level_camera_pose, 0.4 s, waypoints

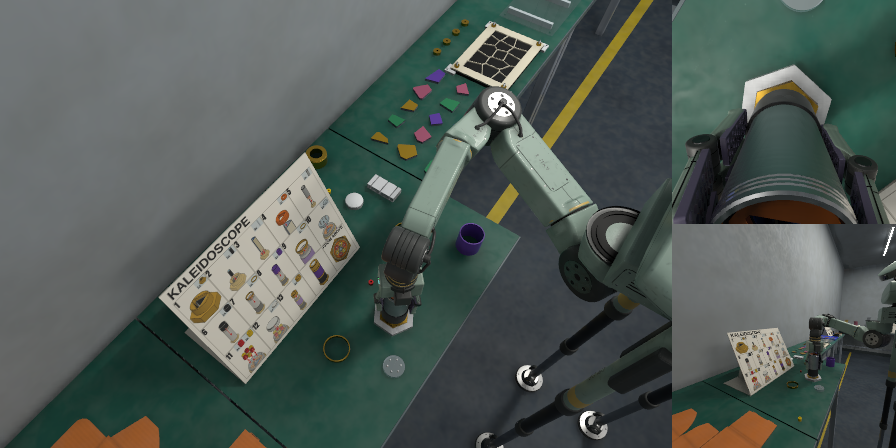R 103 1019 420, 0 100 0, -100 0 -7, 58. Base. Camera 1088, -2 85 52, 100 3 0
R526755355500600500400500493058 B500500500

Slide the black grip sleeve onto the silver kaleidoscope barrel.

R526756355500600500400500493069
